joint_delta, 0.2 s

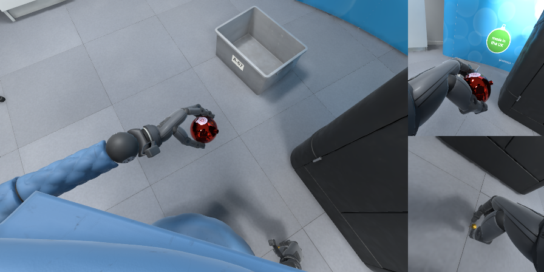R joints 8 -2 13 43 -74 -12 116, 245 -318 34, -9 21 -97, 54 -81 -22, 7, tips 17 30 123, 25 63 125, 6 44 75, -13 41 67. L joints 16 37 -36 118 16 -17 65, 505 71 437, 11 -80 -59, -99 -2 -16, 71, tips 17 -7 124, 28 -94 125, 6 -95 125, -16 -89 121. Torso joints 9. Head 15 69. Camera 294 15 969, 35 9 -93, 26 -97 0

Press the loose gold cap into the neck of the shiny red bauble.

R526512480441376497647499t500499501i500499500m500500500r500500500 L500500500500500500500485t504463493i498526500m499514500r500500500 E499500
